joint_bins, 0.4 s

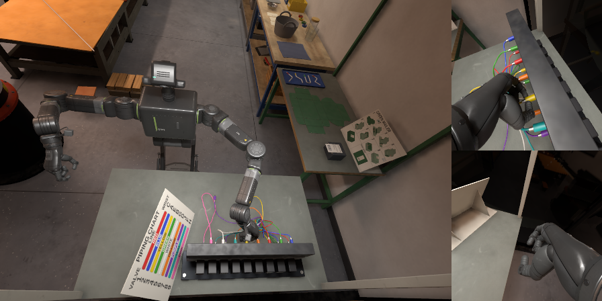R joints 112 96 -86 122 93 -71 45, 375 -371 1162, 7 36 -93, 98 -17 0, 15, tips 17 26 106, 17 68 108, 7 43 74, -10 40 66, -22 39 60. L joints 95 46 -104 68 67 -79 129, 616 423 995, 34 -19 -92, 6 -97 22, 2, tips 20 -34 106, 19 -56 108, 6 -45 63, -10 -43 56, -22 -42 51. Torso joints 342. Base. Camera 819 154 2057, -56 14 -81, 3 99 15

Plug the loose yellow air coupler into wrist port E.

128 128 128 128 128 128 128 39 128 128 128 128 128 128 128 128 128 128 128 128 128 128 128 127 126 128 125 128 129 127 9 127 142 135 126 116 135 128 128 128 128 128 128 128 128 128 128 128 128 128
